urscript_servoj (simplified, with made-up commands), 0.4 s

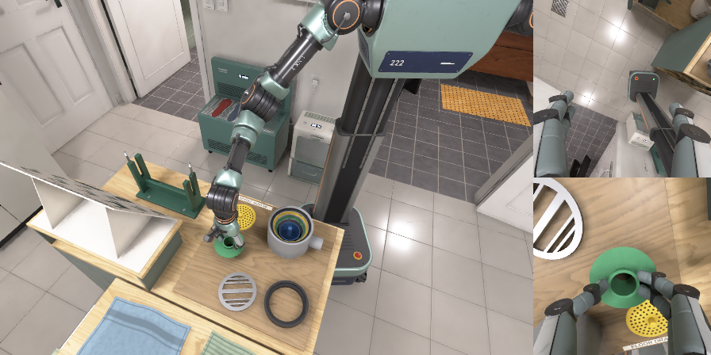R joints 3 39 65 41 -73 114, 391 -538 68, 0 0 -100, -64 -77 0, 38, tips 0 -27 146, 12 28 146, -12 28 147. L joints 12 121 139 -59 76 -48, 314 326 536, 0 0 -100, 0 -100 0, 126, tips 0 75 145, 12 -74 147, -12 -74 147. Torso joints 933. Camera 845 -447 915, -65 3 -76, 2 100 2
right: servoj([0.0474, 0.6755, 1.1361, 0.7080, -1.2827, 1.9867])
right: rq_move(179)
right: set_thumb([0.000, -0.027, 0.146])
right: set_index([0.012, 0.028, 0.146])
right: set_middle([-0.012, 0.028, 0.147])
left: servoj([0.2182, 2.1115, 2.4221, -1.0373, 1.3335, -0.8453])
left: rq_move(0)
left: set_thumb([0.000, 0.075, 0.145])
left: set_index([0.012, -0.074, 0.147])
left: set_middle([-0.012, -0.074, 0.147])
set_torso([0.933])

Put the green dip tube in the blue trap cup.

right: servoj([0.0304, 0.6926, 1.1728, 0.7222, -1.2995, 2.0050])
right: rq_move(214)
right: set_thumb([0.000, -0.016, 0.142])
right: set_index([0.012, 0.018, 0.144])
right: set_middle([-0.012, 0.017, 0.144])
left: servoj([0.2189, 2.1124, 2.4227, -1.0365, 1.3331, -0.8453])
